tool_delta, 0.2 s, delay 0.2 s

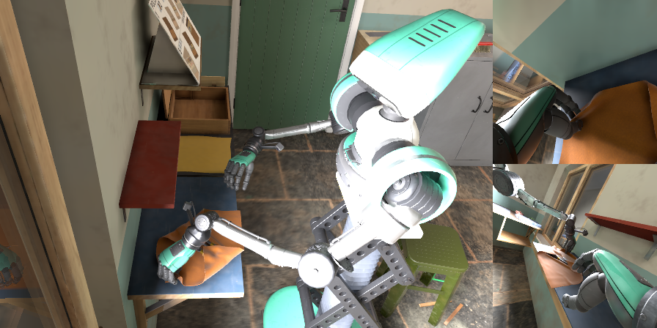R 51 991 1127, -14 79 -60, -48 -58 -66, 55, tips 15 12 124, 21 81 126, 4 82 125, -13 82 122, -28 85 109. L -148 1048 781, -1 100 0, 87 1 49, 8, tips 15 -33 124, 21 -56 125, 4 -56 125, -13 -47 122, -28 -52 110. Base. Camera 1063, 5 62 79, 100 -7 0

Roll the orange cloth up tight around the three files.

R500500500500500500501t500500500i500500500m500499500r500499500l500500500 L501506482500500500492t500492500i500509499m500506500r500500500l500503500 B500500500
